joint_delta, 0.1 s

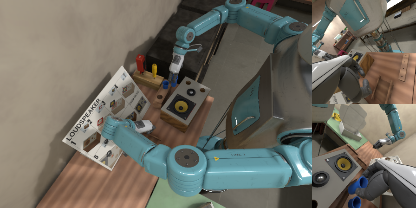R joints 81 49 -89 101 101 -52 -37, 453 -142 1020, 1 0 -100, 16 99 0, 24, tips 15 26 124, 22 65 125, 4 65 125. L joints 95 25 -120 52 -34 82 64, 501 201 1003, 0 0 -100, 63 78 0, 5, tips 17 -33 107, 18 -61 108, 6 -44 74. Torso joints 401. Base. Camera 378 436 1734, 15 -48 -87, -95 -30 0

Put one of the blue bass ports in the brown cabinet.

R492556503555499500498486t501512497i499491497m499496499 L501501500502500499501499t501500500i500500500m500500500 B500500500
